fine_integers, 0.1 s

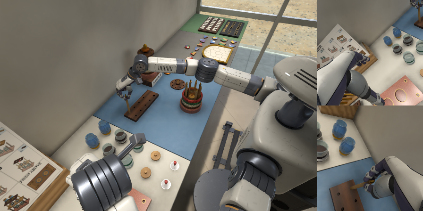R 729 93 151, 0 0 -100, 70 71 0, 3, tips 16 36 124, 23 51 125, 6 56 126, -10 40 63, -21 39 57. L 411 471 329, 0 0 -100, -100 0 0, 96, tips 15 12 123, 21 -106 124, 4 -106 125, -13 -107 122, -28 -104 102. Base. Camera 181 495 792, 42 -53 -74, -80 -60 -3
72884,9312,15074,11909,29057,12,281,1553,3599,12409,2343,5115,12519,600,5645,12588,-976,4004,6302,-2124,3900,5717,41129,47078,32901,-22210,22218,5,9600,1500,1196,12309,2111,-10565,12424,396,-10618,12530,-1256,-10691,12154,-2815,-10436,10223,0,0,0

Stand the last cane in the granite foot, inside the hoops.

72866,9319,15092,11908,29058,12,0,1551,4393,12259,2274,4741,12433,591,5047,12289,-978,4009,6066,-2024,4000,5517,41109,47074,32936,-22206,22218,5,9600,1500,1196,12309,2111,-10564,12424,396,-10618,12530,-1256,-10691,12154,-2815,-10436,10223,-3,19,-1
